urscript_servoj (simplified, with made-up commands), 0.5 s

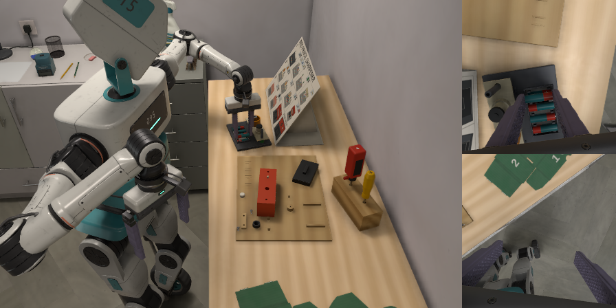R joints 125 69 -91 119 -63 111 -104, 330 -310 301, 0 0 -100, -36 -93 0, 128. L joints 109 104 -120 128 -101 84 -30, 276 435 46, 0 0 -100, -83 -56 0, 48. Torso joints 395. Base. Camera 722 -875 1094, -27 72 -64, 94 34 -3
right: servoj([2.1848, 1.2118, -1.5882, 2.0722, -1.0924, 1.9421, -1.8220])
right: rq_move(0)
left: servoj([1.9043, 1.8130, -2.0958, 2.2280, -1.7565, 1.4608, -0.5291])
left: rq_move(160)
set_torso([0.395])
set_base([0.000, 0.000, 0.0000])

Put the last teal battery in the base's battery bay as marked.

left: servoj([1.8938, 1.8105, -2.1064, 2.2239, -1.7663, 1.4413, -0.5284])
left: rq_move(180)
